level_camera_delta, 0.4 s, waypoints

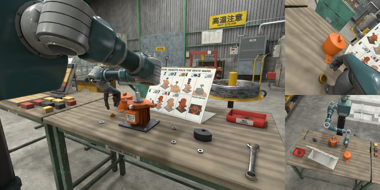R -192 275 906, 0 100 0, 55 0 84, 47, tips 15 16 124, 23 78 125, 7 79 125, -10 40 66, -21 39 60. Base. Camera 1190, -1 23 97, 100 4 0

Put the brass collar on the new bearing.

R500549499500500500501t500500500i500500500m500500500r500500500l501500500 B500500500
